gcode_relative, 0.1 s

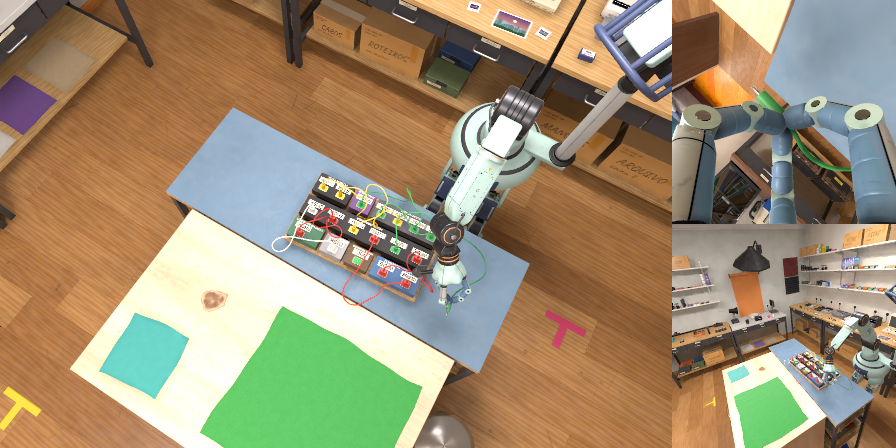R 590 100 151, 43 45 -78, -90 11 -43, 1, tips 0 -7 130, 9 3 133, -8 3 133. Base. Camera 1089 -24 1626, -34 -18 -92, -51 86 2

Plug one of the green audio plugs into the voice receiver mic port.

G91 G1 X0.6 Y-10.1 Z7.0 A1.9 B1.9 C-3.0 S8.8
M100 (middle) 0.5 0.0 -1.0
